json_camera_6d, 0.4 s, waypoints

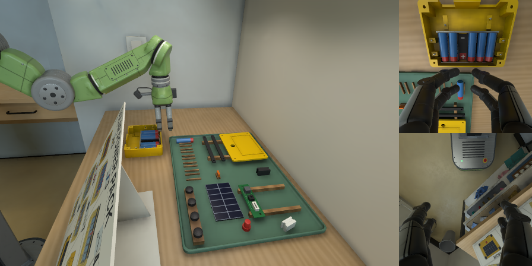R -459 165 223, -5 87 49, 54 -39 75, 126, tips 18 -74 147, 18 74 147, -18 74 147, -18 -74 147. L -126 -29 780, 0 87 50, -17 -49 86, 21, tips 18 19 147, 18 -19 146, -18 -19 146, -18 18 146. Base. Camera 1237, 5 -87 -49
{"right": {"position": [-0.459, 0.165, 0.223], "rotation": [-0.843, -0.297, 0.449, 0.536, -0.391, 0.749], "gripper": 0.126, "thumb": [0.018, -0.074, 0.147], "index": [0.018, 0.074, 0.147], "middle": [-0.018, 0.074, 0.147], "ring": [-0.018, -0.074, 0.147]}, "left": {"position": [-0.126, -0.029, 0.780], "rotation": [-0.985, 0.088, -0.149, -0.173, -0.487, 0.856], "gripper": 0.021, "thumb": [0.018, 0.019, 0.147], "index": [0.018, -0.019, 0.146], "middle": [-0.018, -0.019, 0.146], "ring": [-0.018, 0.018, 0.146]}, "base": [0.000, 0.000, 0.000]}

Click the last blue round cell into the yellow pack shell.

{"right": {"position": [-0.457, 0.165, 0.224], "rotation": [-0.843, -0.297, 0.449, 0.536, -0.390, 0.749], "gripper": 0.126, "thumb": [0.018, -0.074, 0.147], "index": [0.018, 0.074, 0.147], "middle": [-0.018, 0.074, 0.147], "ring": [-0.018, -0.074, 0.147]}, "left": {"position": [-0.068, -0.012, 0.785], "rotation": [-0.980, 0.147, -0.134, -0.190, -0.487, 0.853], "gripper": 0.022, "thumb": [0.018, 0.019, 0.146], "index": [0.018, -0.019, 0.146], "middle": [-0.018, -0.019, 0.146], "ring": [-0.018, 0.019, 0.146]}, "base": [0.000, 0.000, 0.000]}
